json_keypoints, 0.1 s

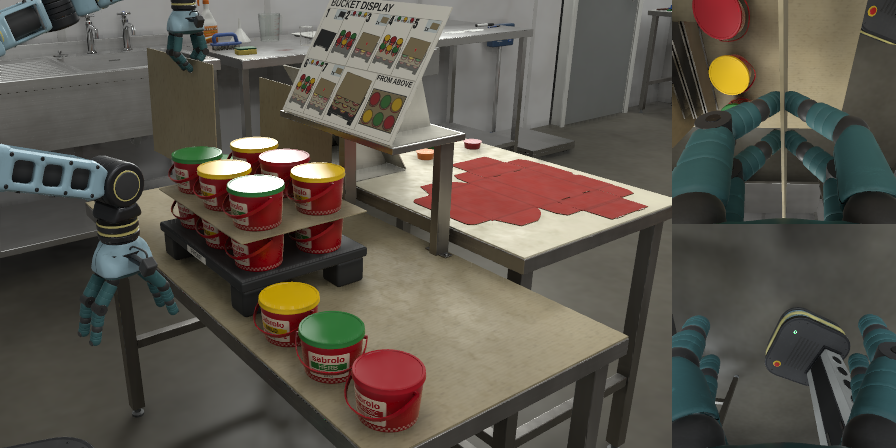R 329 -378 140, 0 0 -100, -90 -44 0, 112, tips 19 -66 131, 19 66 131, -19 66 131, -19 -66 131. L 547 401 395, 0 0 -100, -96 -29 0, 0, tips 19 5 130, 19 -6 130, -19 -6 131, -19 6 130. Base. Camera 327 -1396 675, 29 88 -37, 95 -32 -1
{"right": {"points": [329.7, -378.2, 259.5, 388.5, -349.5, 139.3, 270.0, -406.9, 139.7], "thumb": [18.5, -65.9, 131.4], "index": [18.6, 66.0, 130.9], "middle": [-18.6, 65.8, 131.2], "ring": [-18.6, -65.8, 131.0]}, "left": {"points": [546.5, 401.7, 514.7, 537.2, 398.3, 394.7, 556.3, 404.1, 394.7], "thumb": [18.8, 5.1, 130.0], "index": [18.6, -6.1, 130.2], "middle": [-18.6, -5.6, 130.6], "ring": [-18.6, 5.7, 129.8]}, "base": [0.0, 0.0, 0.000]}

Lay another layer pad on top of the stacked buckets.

{"right": {"points": [330.4, -377.8, 259.4, 389.0, -349.2, 139.1, 270.6, -406.7, 139.7], "thumb": [18.4, -65.8, 131.4], "index": [18.6, 65.9, 131.6], "middle": [-18.6, 65.0, 131.8], "ring": [-18.6, -65.5, 131.7]}, "left": {"points": [547.5, 401.8, 514.3, 537.9, 398.5, 394.3, 557.0, 404.4, 394.2], "thumb": [18.8, -25.2, 108.1], "index": [18.6, 34.4, 92.0], "middle": [-18.6, 36.6, 90.4], "ring": [-18.6, -34.4, 92.7]}, "base": [-50.1, -15.7, 0.001]}
